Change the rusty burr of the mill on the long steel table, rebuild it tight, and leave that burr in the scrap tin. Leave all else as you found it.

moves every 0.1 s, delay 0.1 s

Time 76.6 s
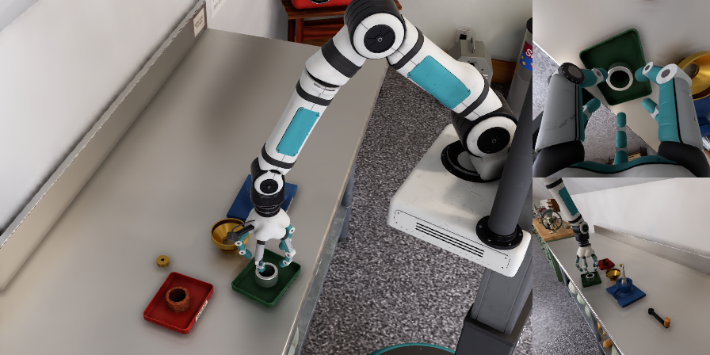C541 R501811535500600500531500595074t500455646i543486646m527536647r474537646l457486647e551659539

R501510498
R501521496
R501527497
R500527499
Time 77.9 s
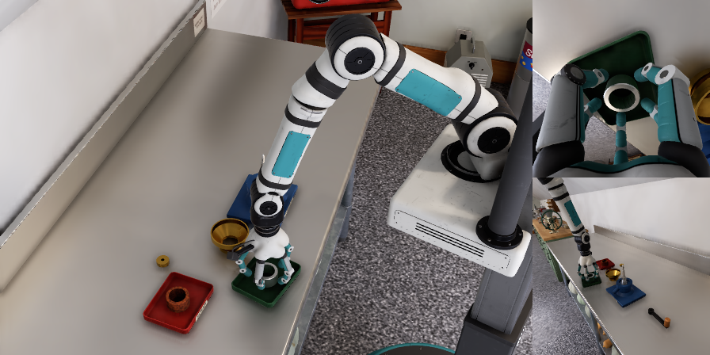C541 R501826534500600500531500595068t500458647i541487647m524533647r475535647l461488647e542670537

Rt500506500i489504500m497496500r507491500l505502500
Rt500506500i495502500m497496500r503496500l505501500
Rt500505500m500500499l501500500
Rt500507497i491503496m494492496r506492496l510503496
Rt500512494i481506491m488484492r512484491l519506491
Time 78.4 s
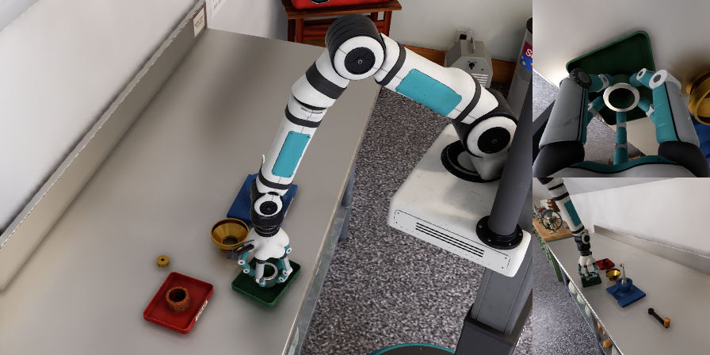C541 R501826534500600500531500595053t500466647i533489647m521528647r480528647l468489647e542670537

Rt500517491i475508487m484478488r516478487l525508487
R501497501i476508488r515479488l524508488
R501489500t500516493i477508489m485480489l523508489
R501479501
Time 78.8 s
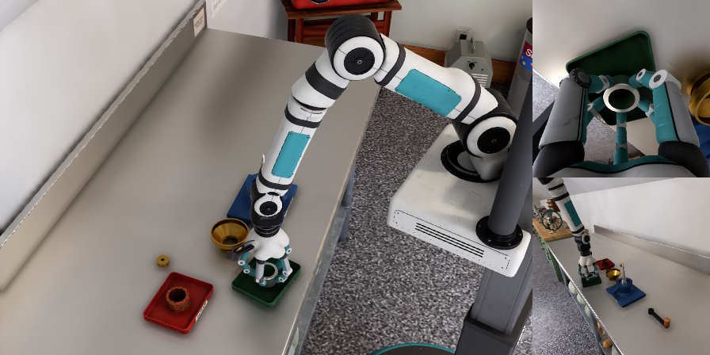C541 R501826534500600500531500595050t500468646i531490646m520527646r481527646l469490646e542670537

R502466508
R501455517
R500454528
R500458536
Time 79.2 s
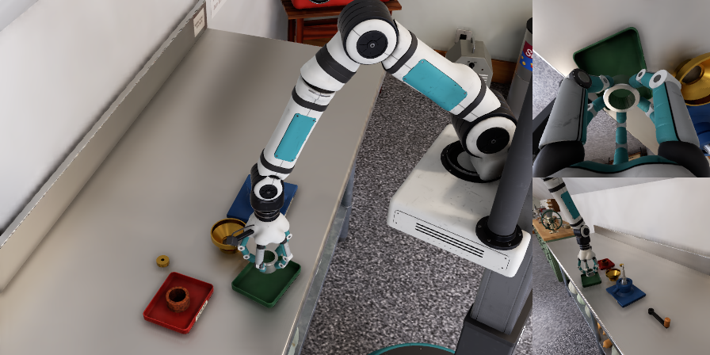C541 R501813537500600500531500595050t500468646i531490646m520527646r481527646l469490646e549661540

R501462542
R500464544
R500466545
R500468546l523509489
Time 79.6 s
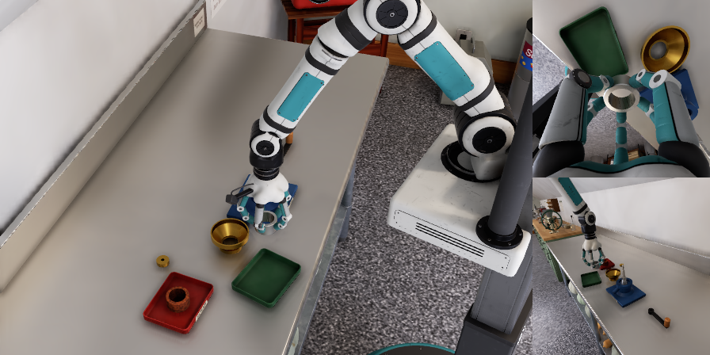C541 R500797554500600500531500595050t500468646i531490646m520527646r481527646l469490646e560651549

R500470548
R500471549
R500473550
R500475551
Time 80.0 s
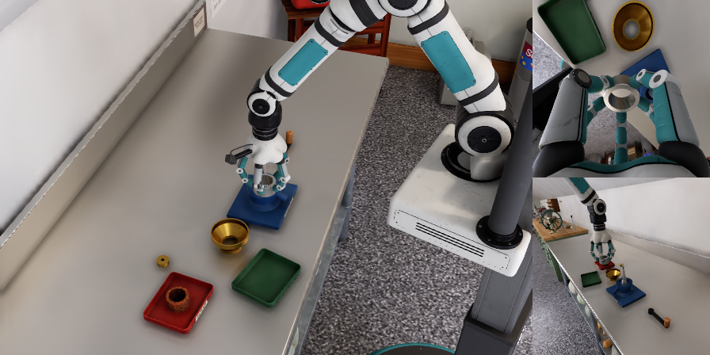C541 R500784574500600500531500595050t500468646i531490646m520527646r481527646l469490646e567647557

R500480551
R500486550
R501497540
R501507526
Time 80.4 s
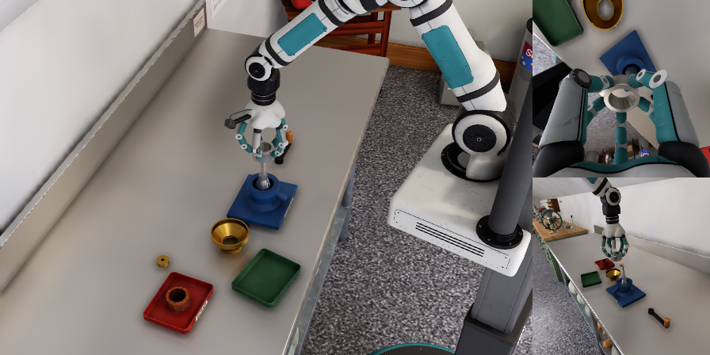C541 R499776596500600500531500595050t500468646i531490646m520527646r481527646l469490646e569647565

R501507512
hold
R502498500
hold
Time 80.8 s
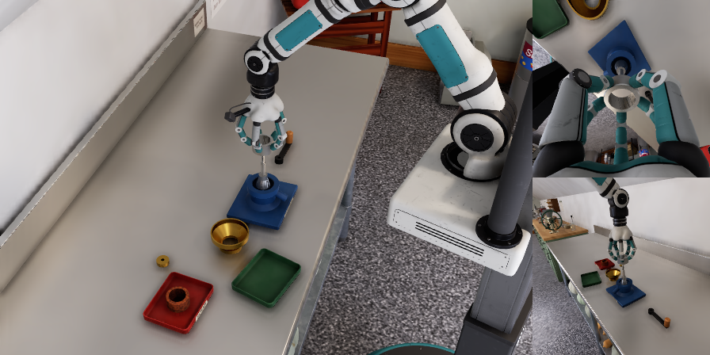C541 R498778603500600500531500595050t500468646i531490646m520527646r481527646l469490646e568649568

Rl523510489
hold
hold
R501508499
R501519499
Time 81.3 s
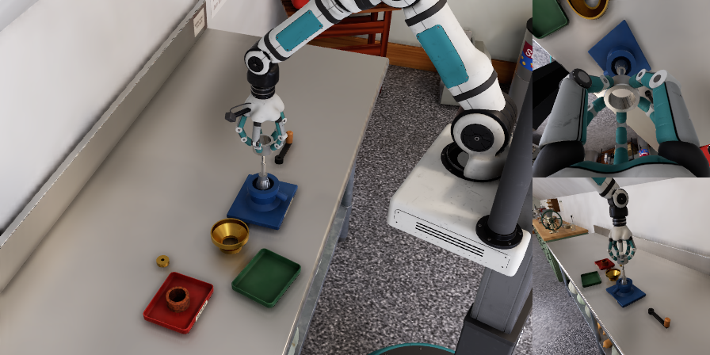C541 R499778603500600500531500595050t500468646i531490646m520527646r481527646l469490646e568649568

R502527499
R502529500
R502531500
R502531500
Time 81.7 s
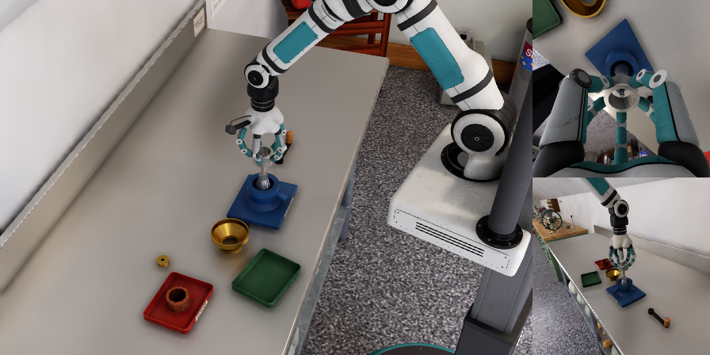C541 R499789603501600500531500595050t500468646i531490646m520527646r481527646l469490646e562654571

R502531500
R502529500
R501522500i478509490m484481489
R501514500
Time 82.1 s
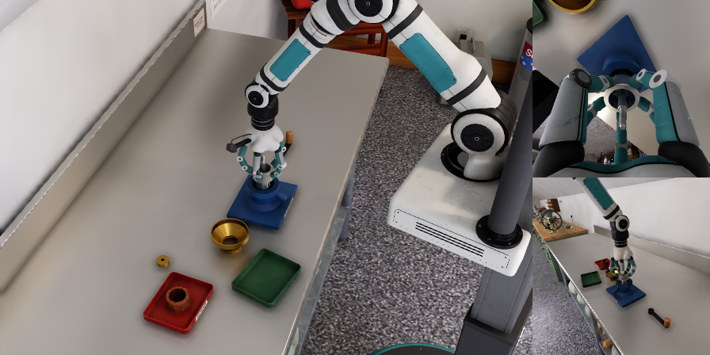C541 R499803603501600500531500595050t500468646i531490646m520527646r481527646l469490646e556661574

R501509501
R502507500
R502503500
hold
